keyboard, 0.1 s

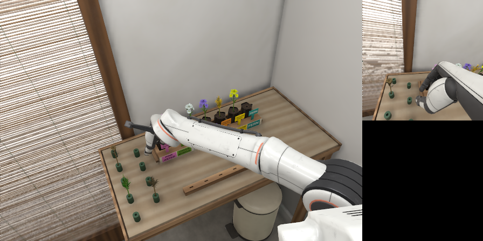R -177 766 684, -41 91 2, 9 2 100, 4, tips 21 48 176, 22 85 178, 9 62 106, -14 57 94, -30 56 84. Base. Camera 918, -5 68 73, 100 8 0

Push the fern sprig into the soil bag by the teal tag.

> a2 f1 s3 q4
